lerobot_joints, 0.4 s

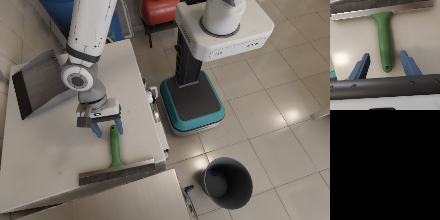R joints 66 42 99 36 32 -88, 370 -521 915, 37 -5 -93, -13 -99 0, 60. Torso joints 546. Camera 577 -385 1436, -40 10 -91, 29 96 -2
{"j1.pos": 65.9, "j2.pos": 42.1, "j3.pos": 99.1, "j4.pos": 36.2, "j5.pos": 32.1, "j6.pos": -88.1, "grip.pos": 55, "t1.pos": 545.9}

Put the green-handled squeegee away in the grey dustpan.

{"j1.pos": 65.8, "j2.pos": 43.2, "j3.pos": 98.7, "j4.pos": 37.1, "j5.pos": 31.5, "j6.pos": -88.9, "grip.pos": 55, "t1.pos": 545.8}
